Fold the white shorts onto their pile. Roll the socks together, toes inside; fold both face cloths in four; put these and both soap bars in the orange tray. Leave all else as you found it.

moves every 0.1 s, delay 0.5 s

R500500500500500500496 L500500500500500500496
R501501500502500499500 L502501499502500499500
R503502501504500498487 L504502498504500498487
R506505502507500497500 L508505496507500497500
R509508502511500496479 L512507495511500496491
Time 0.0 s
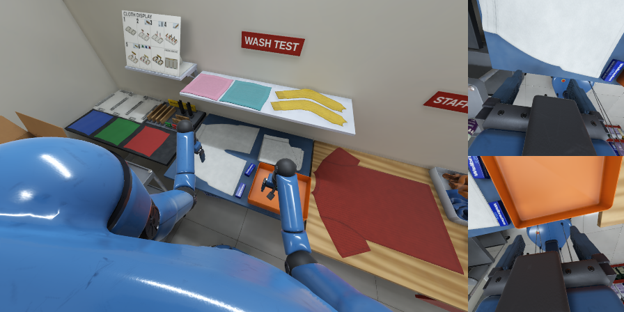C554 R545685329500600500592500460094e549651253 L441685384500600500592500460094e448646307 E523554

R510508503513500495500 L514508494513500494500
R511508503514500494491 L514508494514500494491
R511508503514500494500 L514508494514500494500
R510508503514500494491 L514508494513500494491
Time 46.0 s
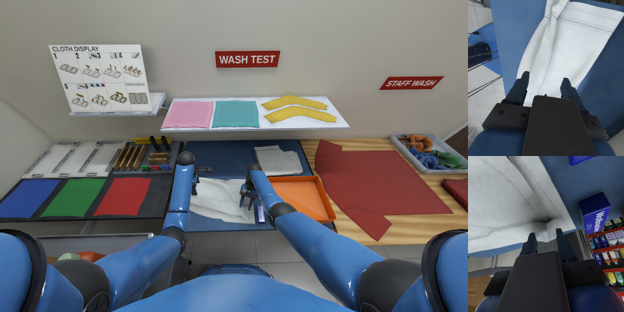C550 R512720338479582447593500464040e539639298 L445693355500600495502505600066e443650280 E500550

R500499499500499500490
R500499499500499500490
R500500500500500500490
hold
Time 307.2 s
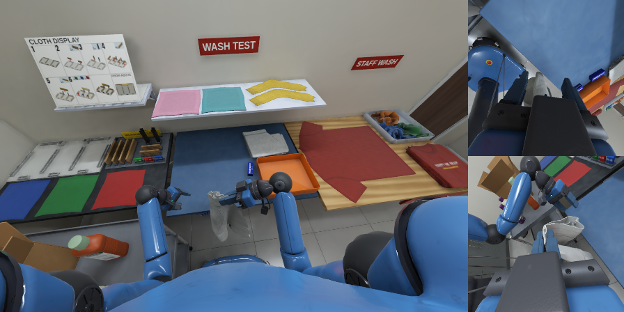C552 R484645310412547493513537592008e549656245 L433694331535590528553457573070e440657241 E494552

R500481502505497503500 L497482508502487490503
R500480502505497503500 L497482508502487490500
R500480503505497503500 L497482507502487490500
R500480503504497504500 L497481507502488490500
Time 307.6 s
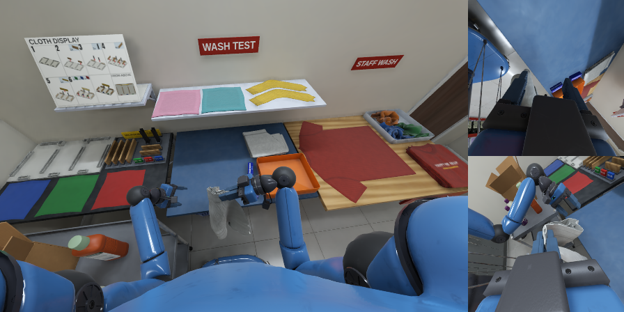C552 R484638311410543493508532595008e548657249 L432688334541584536533449580072e440657241 E494552

R500480503504498504500 L497480507499491489500
R499479504505498503500 L498480507497494487500
R499477506505498503500 L498479506496495485500
R499476507504498503500 L498478506495496484500
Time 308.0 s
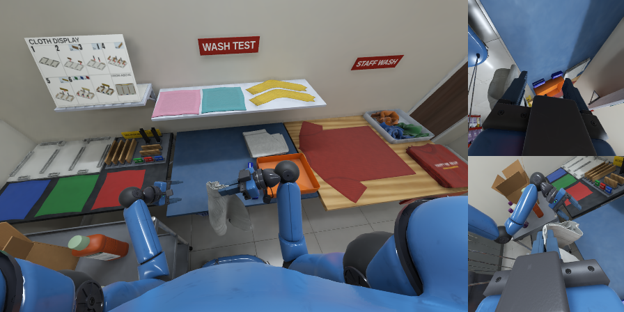C552 R484629312409540492502524597008e547656255 L430679338545575549504444582075e440657241 E494552

R499475508504499503500 L498477506496497485500
R499475509504499504500 L497476506496496485500
R499476511505498504500 L498475506495496484500
R498477512505498503500 L498474506495496485500
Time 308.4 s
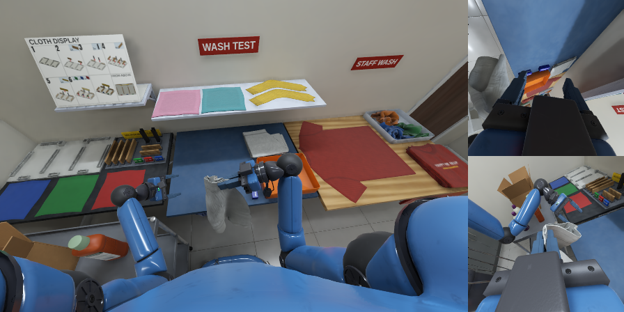C552 R484620314407536492498517599008e546656263 L429670341552567553483447583075e438656244 E494552

R498479513504498503500 L497474507496496485500
R499482513504498504500 L497474508496497484500
R499486515505499504500 L496474508496497485500
R498490516504499503500 L496474508496497485500
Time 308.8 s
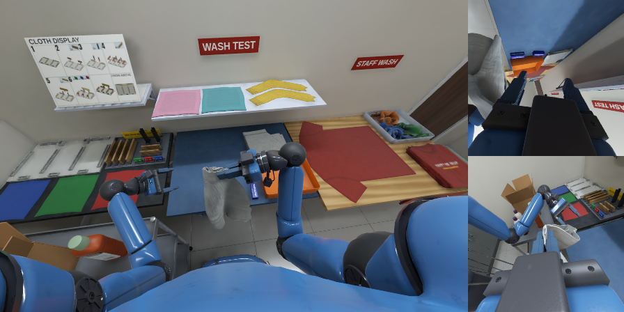C552 R483609318406532492495511599008e545654273 L428659343563557552466459585075e433656250 E494552

R498494517503499502500 L497475508497499487500
R497497520 L496476508498501490500
R495498526 L496476510499503492500
R494498530 L496475511499504492500
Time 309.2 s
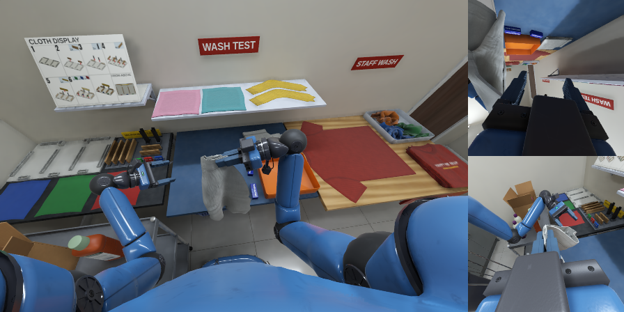C552 R483600324404528491492504600008e544650283 L427648347573544552454475585075e428654256 E494552

R493498533 L495475512499504492500
R492499536 L495476512499504492500
R491499536 L495477511499503492500
R491499534 L495479511500503493500
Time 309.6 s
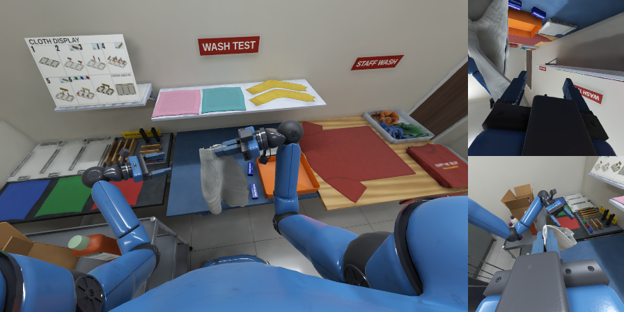C552 R481598333404526491491500600008e544647290 L425637351579533551450488586075e423652263 E494552

R493498527 L496483509500503495500
R496498520 L498487506500502496500
R498499510 L499493502
R500499502
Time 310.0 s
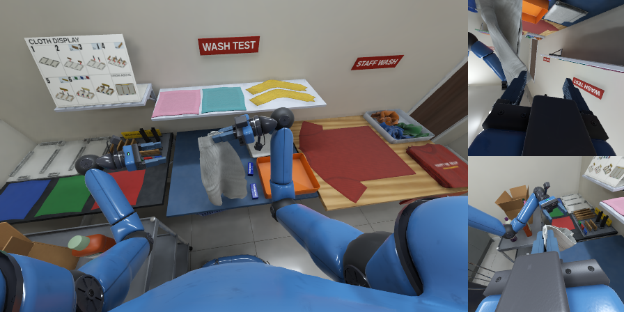C552 R478598348404526491490500600008e542642299 L423626356586524545455496589075e417647271 E494552

L501499499
hold
hold
hold
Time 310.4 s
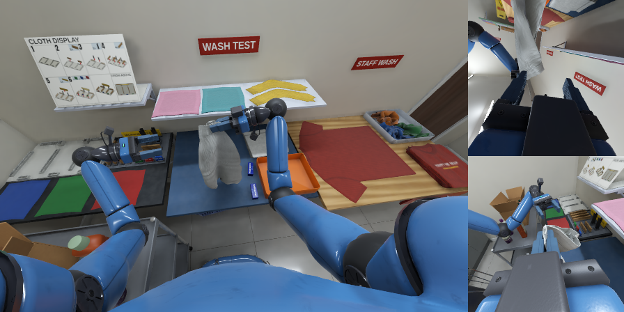C552 R475598360404526491491500600008e540637306 L421619360589517542458500591075e413643277 E494552

hold
L500500500
hold
hold
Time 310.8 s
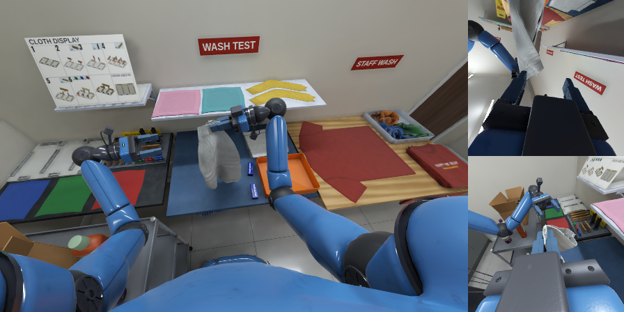C552 R475598360404526491491500600008e540636307 L421619360589517542458499591075e412643278 E494552

hold
hold
hold
hold
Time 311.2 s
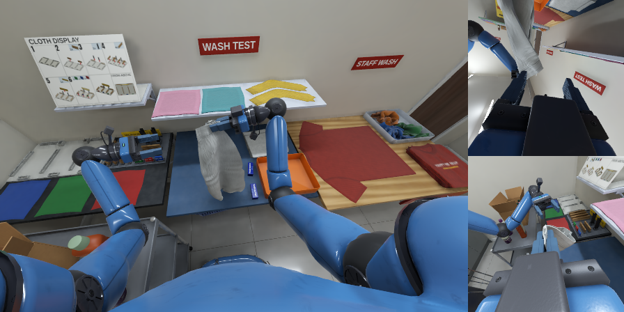C552 R475598360404526491491500600008e540636307 L422619360589517542458499591075e412643277 E494552

hold
hold
hold
hold
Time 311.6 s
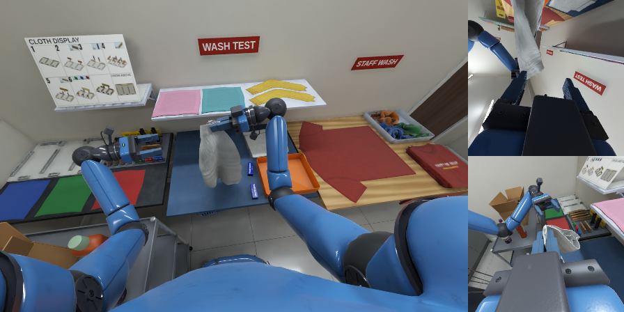C552 R475598360404526491491500600008e540636307 L421619360589517542458499591075e412643277 E494552

hold
hold
hold
hold
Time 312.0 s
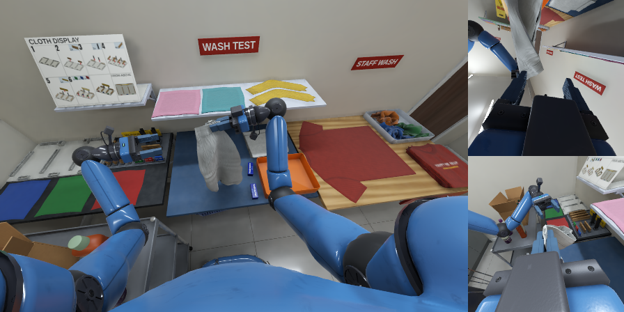C552 R475598360404526491491500600008e540636307 L421619360589517542458499591075e412643277 E494552

hold
hold
hold
hold
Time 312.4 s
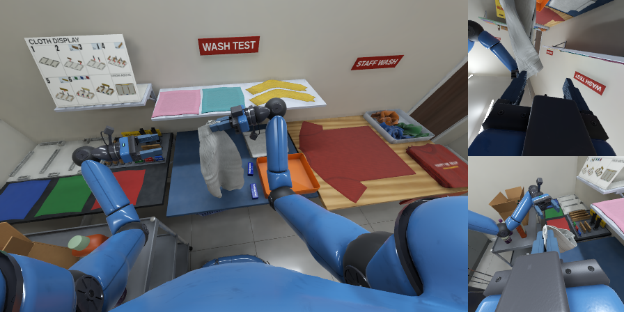C552 R475598360404526491491500600008e540636307 L421619360589517542458499591075e412643277 E494552

hold
hold
hold
hold
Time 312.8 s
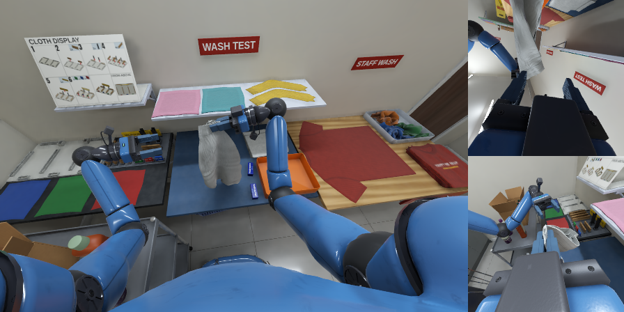C552 R475598360404526491491500600008e540636307 L421619360589517542458499591075e412643277 E494552

hold
hold
hold
hold
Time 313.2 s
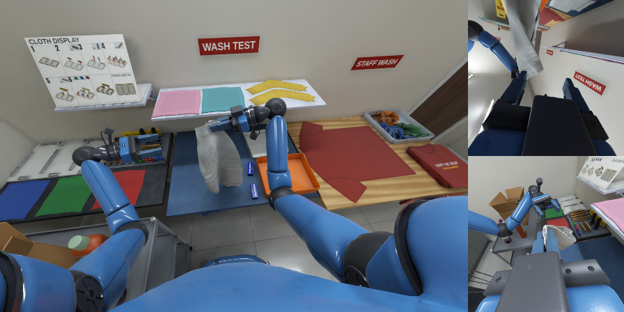C552 R475598360404526491491500600008e540636307 L421619360589517542458499591075e412643277 E494552

hold
hold
hold
hold
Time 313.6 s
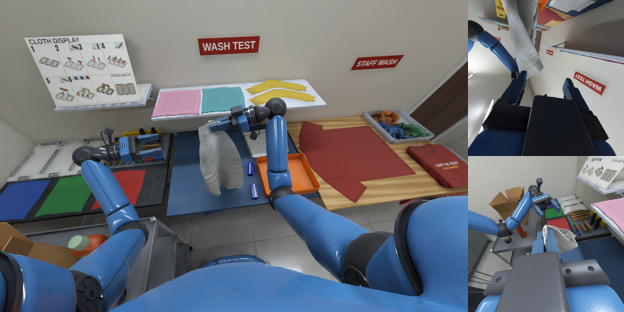C552 R475598360404526491491500600008e540636307 L421619360589517542458499591075e412643277 E494552

hold
hold
hold
hold
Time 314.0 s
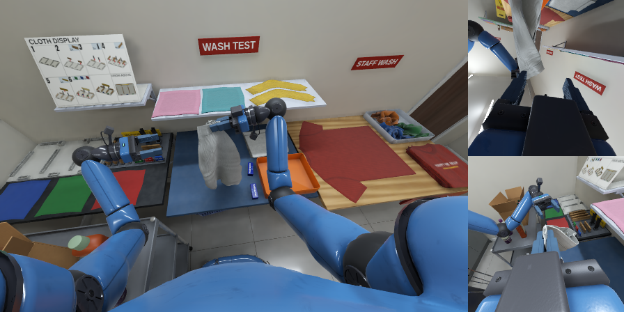C552 R475598360404526491491500600008e540636307 L421619360589517542458499591075e412643277 E494552

hold
hold
hold
hold
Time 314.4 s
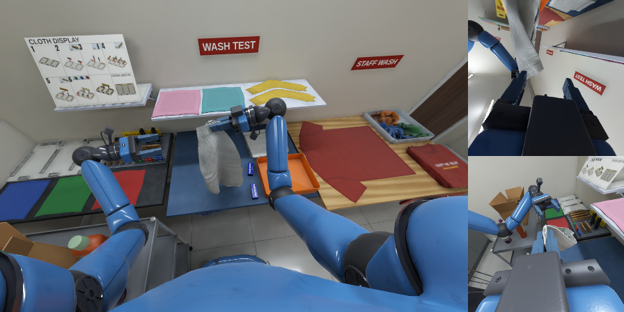C552 R475598360404526491491500600008e540636307 L421619360589517542458499591075e412643277 E494552

hold
hold
hold
hold
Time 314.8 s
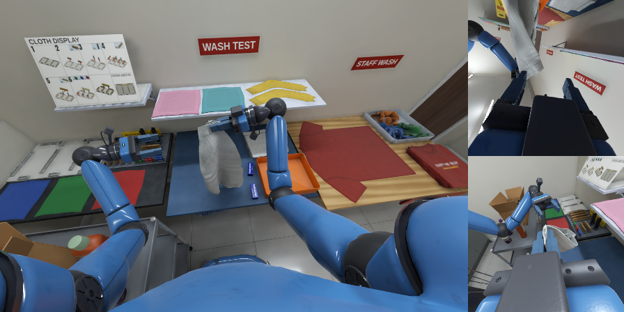C552 R475598360404526491491500600008e540636307 L421619360589517542458499591075e412643277 E494552

hold
hold
hold
hold
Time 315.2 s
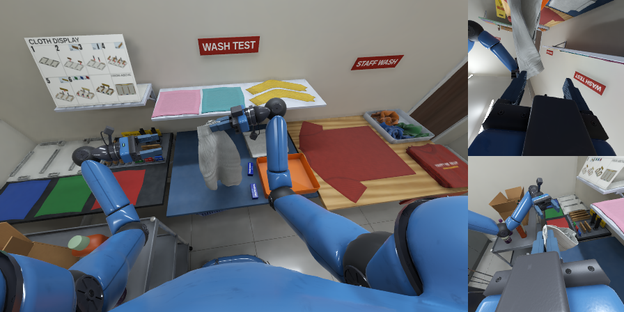C552 R475598360404526491491500600008e540636307 L421619360589517542458499591075e412643277 E494552

hold
hold
hold
hold
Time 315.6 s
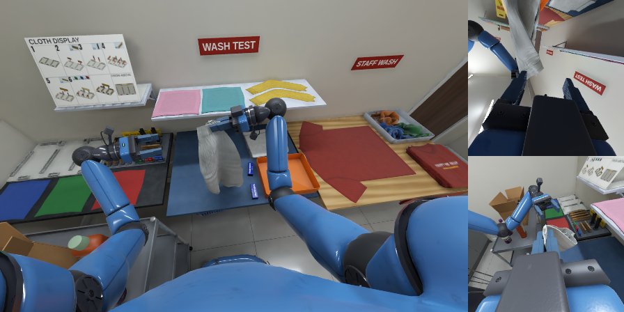C552 R475598360404526491491500600008e540636307 L421619360589517542458499591075e412643277 E494552

hold
hold
hold
hold
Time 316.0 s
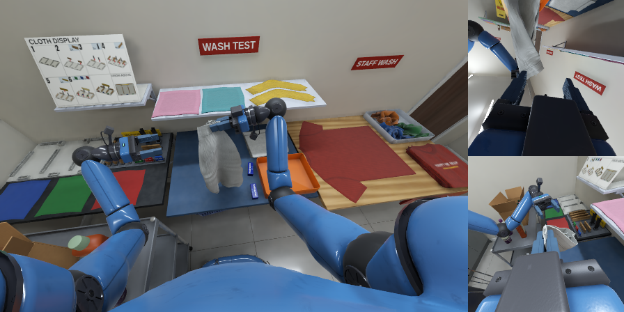C552 R475598360404526491491500600008e540636307 L421619360589517542458499591075e412643277 E494552

hold
hold
hold
hold
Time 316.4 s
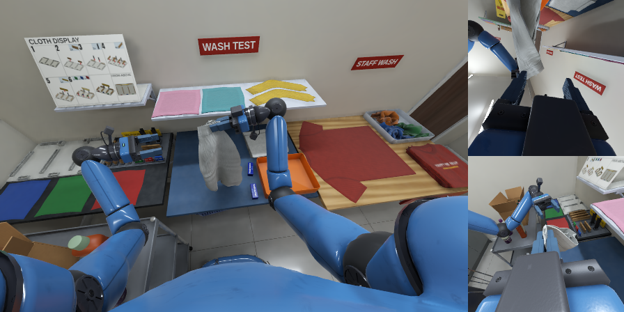C552 R475598360404526491491500600008e540636307 L421619360589517542458499591075e412643277 E494552

hold
hold
hold
hold
